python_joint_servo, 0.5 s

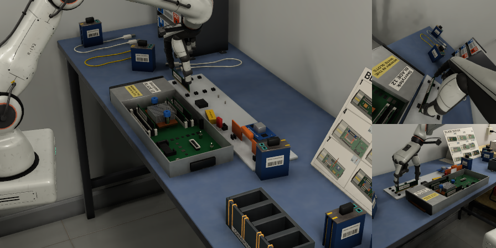R joints -18 31 82 19 79 -126, 603 321 959, 6 2 -100, -24 97 0, 72, tips 21 3 177, 21 130 178, 9 63 90, -14 59 81, -31 59 73. Torso joints 472. Base. Camera 286 -1494 1805, 16 86 -49, 98 -19 -2
arm.servo_j([-0.318, 0.542, 1.431, 0.326, 1.370, -2.199])
arm.gripper.move(0.072)
arm.move_thumb(0.021, 0.003, 0.177)
arm.move_index(0.021, 0.130, 0.178)
arm.move_middle(0.009, 0.063, 0.090)
arm.move_ring(-0.014, 0.059, 0.081)
arm.move_little(-0.031, 0.059, 0.073)
torso.move(0.472)
base.move(0.000, 0.000, 0.000)

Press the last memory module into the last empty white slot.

arm.servo_j([-0.265, 0.382, 1.562, 0.287, 1.438, -2.243])
arm.gripper.move(0.058)
arm.move_thumb(0.022, 0.024, 0.177)
arm.move_index(0.022, 0.108, 0.179)
arm.move_middle(0.009, 0.064, 0.090)
arm.move_ring(-0.015, 0.061, 0.080)
arm.move_little(-0.031, 0.059, 0.072)
